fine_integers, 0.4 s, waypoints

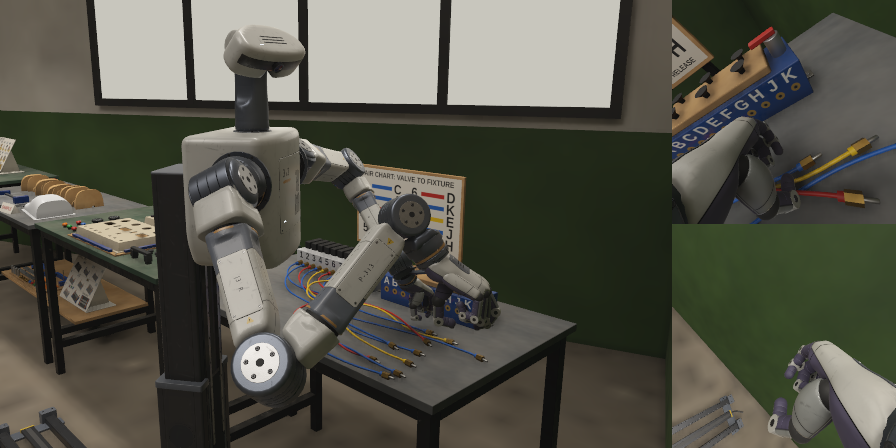R 499 -256 317, 0 0 -100, 100 0 0, 16, tips 17 25 106, 17 69 108, 6 44 74, -10 41 66, -22 40 60. L 393 478 41, 5 -11 -99, -50 -86 6, 16, tips 17 -25 106, 17 -68 108, 6 -44 74, -10 -40 66, -21 -39 59. Base. Camera 479 -1259 728, -19 96 -22, 98 20 0
49852,-25620,31739,22225,22165,-34,1589,1684,2535,10643,1735,6874,10805,593,4375,7441,-983,4057,6601,-2175,3953,5957,39344,47823,4095,29479,-7836,1231,1560,1716,-2547,10611,1718,-6844,10771,611,-4370,7421,-970,-4027,6575,-2124,-3870,5937,0,0,0

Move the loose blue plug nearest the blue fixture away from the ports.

49967,-25649,31686,22231,22170,-42,1609,1693,2458,10641,1656,6873,10800,593,4376,7452,-986,4065,6551,-2159,3953,5960,40838,46605,-238,28401,-7867,746,1528,1718,-2793,10612,1717,-6597,10771,610,-4378,7400,-973,-4032,6580,-2068,-3902,5939,-2,-6,4
